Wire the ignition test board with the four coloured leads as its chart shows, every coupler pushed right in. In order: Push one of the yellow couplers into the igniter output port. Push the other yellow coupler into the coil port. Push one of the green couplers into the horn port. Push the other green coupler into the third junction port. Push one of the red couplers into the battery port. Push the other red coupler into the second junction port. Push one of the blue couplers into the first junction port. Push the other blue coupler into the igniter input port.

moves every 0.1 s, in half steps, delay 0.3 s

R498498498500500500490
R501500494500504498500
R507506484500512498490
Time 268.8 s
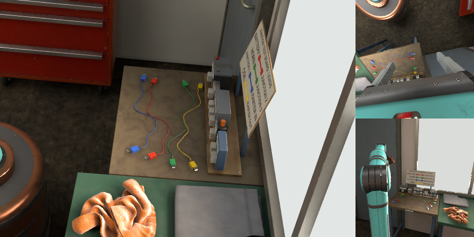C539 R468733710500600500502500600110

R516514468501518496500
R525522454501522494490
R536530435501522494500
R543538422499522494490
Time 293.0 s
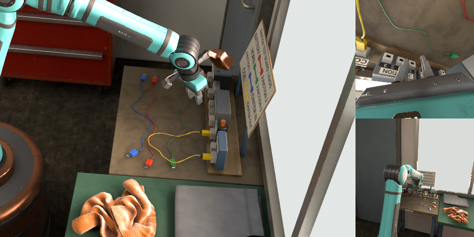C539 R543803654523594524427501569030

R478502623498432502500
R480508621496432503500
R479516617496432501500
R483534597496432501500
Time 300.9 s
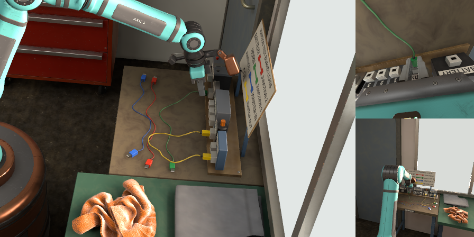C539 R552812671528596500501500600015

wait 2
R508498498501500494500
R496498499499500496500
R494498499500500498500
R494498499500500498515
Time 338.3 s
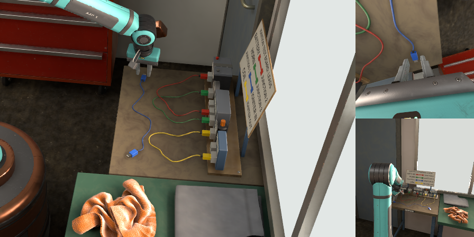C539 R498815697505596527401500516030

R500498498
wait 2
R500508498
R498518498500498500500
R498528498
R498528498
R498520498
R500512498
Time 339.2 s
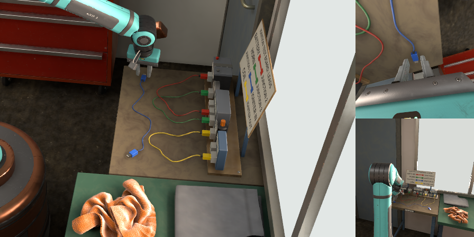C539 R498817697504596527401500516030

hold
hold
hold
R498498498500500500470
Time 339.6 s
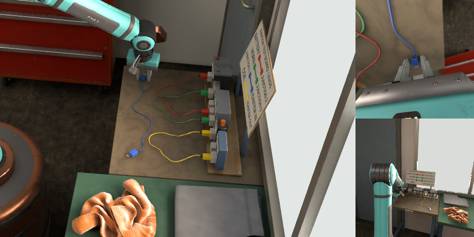C539 R498821697504596527401500515030

hold
hold
hold
hold
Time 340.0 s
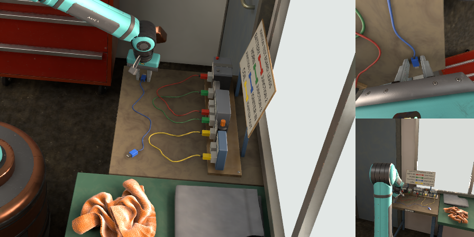C539 R498821696504596527401500515016

hold
R498486500500508500500
R498472500500518500500
R500450498500532500500
R503432495500542500500
R517416482500548500500
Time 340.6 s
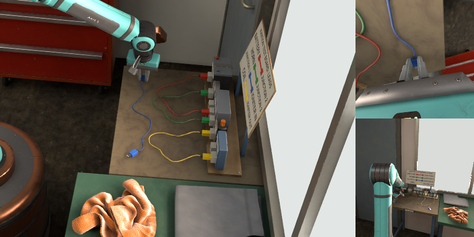C539 R498821697505596527401500517015

R532412467500552500500
R558428443502554498500
R576452425500554498500
R590478412500554498500
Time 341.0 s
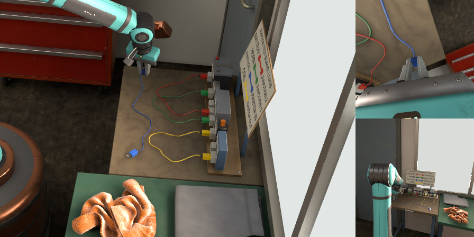C539 R499810695510596525408500539015

R595494407500554500500
R597500404500556500500
R599502404500556498500
R599502404498554498500
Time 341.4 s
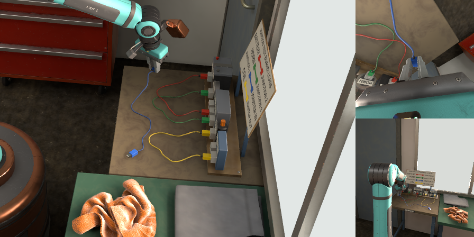C539 R512803684518596521424499565015

R599504404498554498500
R594510409498554498500
R587518417500554498500
R571532438500554498500
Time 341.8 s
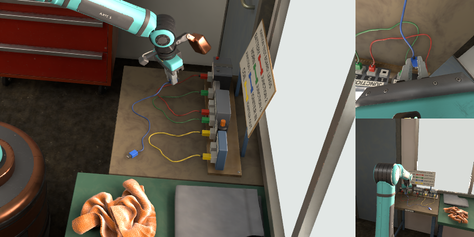C539 R528803668523596515448499585015

R553544460500554498500
R539542482498550498500
R531532492498544498500
R524516497498530500500
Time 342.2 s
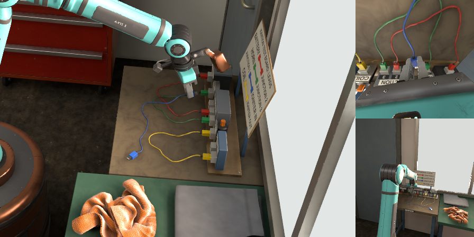C539 R541806655527596508476499597015

R516506501500518500500
R508500500500508500500
hold
hold
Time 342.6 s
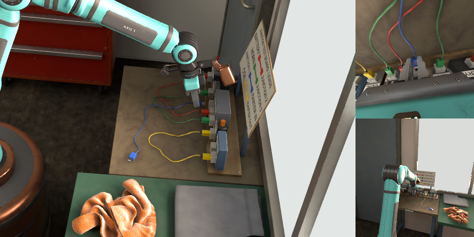C539 R547812654528596500499500600015

hold
R498498500
hold
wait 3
R498498500
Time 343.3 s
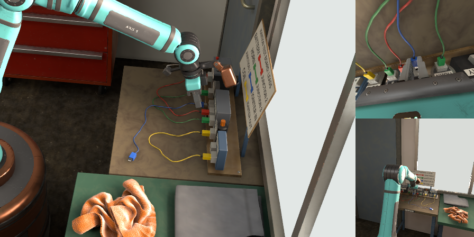C539 R547812654528596500502500600015

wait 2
R502496502500502500500
R506496501
R510496500
R510498500
R512498500
R512498500
hold
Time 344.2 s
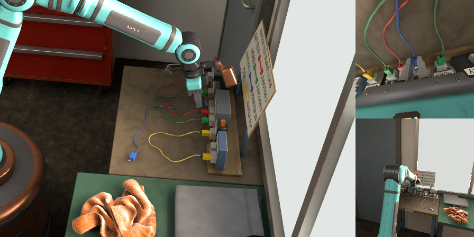C539 R549812654528596499503500600015

hold
R502498500
hold
hold
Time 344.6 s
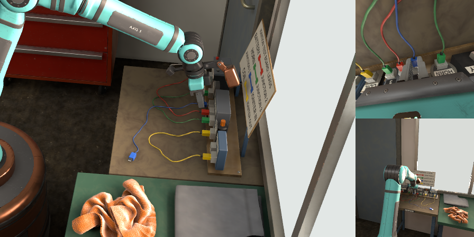C539 R550812654528596499503500600015

R510498500499500496500
R518498500501500494500
R522498499
R522498499501500494500
R520498500
R520498500
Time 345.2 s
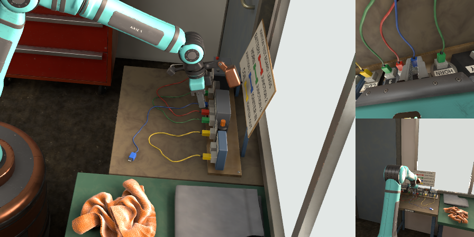C539 R551812654528596499503500600015

hold
R520498500500502490500
hold
hold
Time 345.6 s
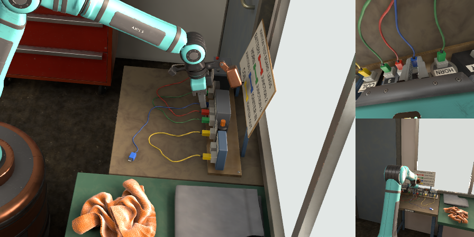C539 R552812654527596499502500600015

hold
R508498500501502494500
R496498501500502498500
R492498500
R494498499500502498515
R494498499
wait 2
